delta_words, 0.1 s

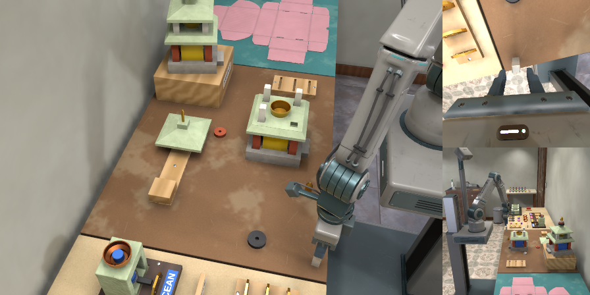R 221 783 462, 0 100 0, 38 0 93, 40. Base. Camera 873, 0 72 69, 100 0 0

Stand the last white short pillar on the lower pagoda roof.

R down 24 tipaway 0 B500500500
